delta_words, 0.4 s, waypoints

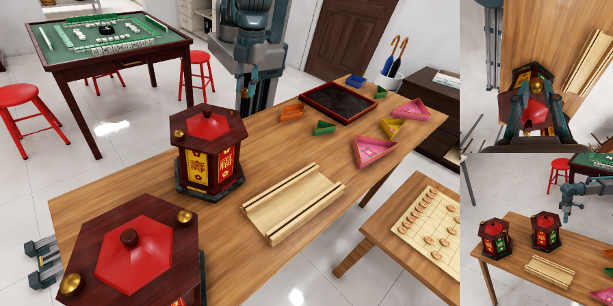R 60 318 600, 0 100 0, 81 0 -59, 26. Base. Camera 577, 3 69 72, 100 -5 0

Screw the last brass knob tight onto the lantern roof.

R left 38 up 4 near 34 ccw 23 close 26 B500500500
